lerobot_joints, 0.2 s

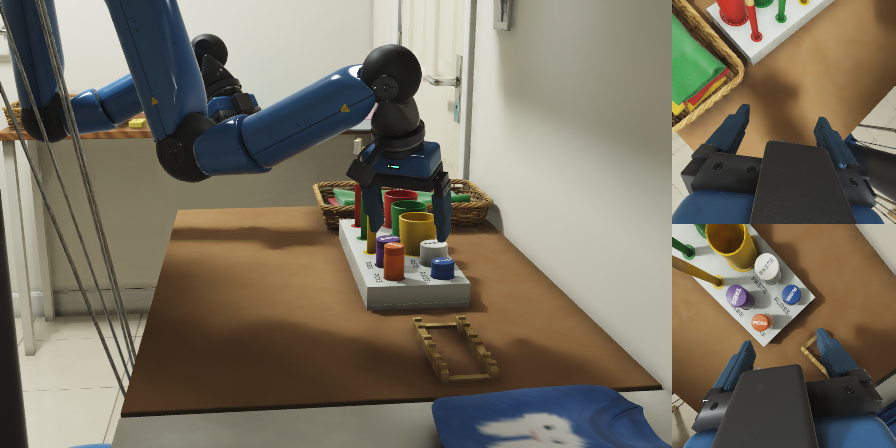R joints 60 11 106 22 -115 -77, 348 -534 131, 30 15 -94, 45 -89 0, 89. L joints -28 -3 121 28 -94 -45, 377 -58 141, 8 -57 -82, -99 -15 1, 94. Torso joints 692. Base. Camera -384 -1379 447, 56 78 -27, 81 -58 0
{"right_j1.pos": 60.2, "right_j2.pos": 11.3, "right_j3.pos": 106.2, "right_j4.pos": 21.5, "right_j5.pos": -115.0, "right_j6.pos": -77.1, "right_grip.pos": 94, "left_j1.pos": -28.0, "left_j2.pos": -3.4, "left_j3.pos": 120.6, "left_j4.pos": 27.5, "left_j5.pos": -94.3, "left_j6.pos": -45.4, "left_grip.pos": 100, "t1.pos": 691.8, "forward.pos": 0.0, "left.pos": 0.0, "turn_left.pos": 0.0}

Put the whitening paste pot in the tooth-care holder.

{"right_j1.pos": 64.4, "right_j2.pos": 8.0, "right_j3.pos": 110.7, "right_j4.pos": 20.8, "right_j5.pos": -115.2, "right_j6.pos": -74.0, "right_grip.pos": 98, "left_j1.pos": -28.0, "left_j2.pos": -3.4, "left_j3.pos": 120.6, "left_j4.pos": 27.5, "left_j5.pos": -94.2, "left_j6.pos": -45.4, "left_grip.pos": 100, "t1.pos": 691.8, "forward.pos": -0.2, "left.pos": -0.1, "turn_left.pos": 0.0}
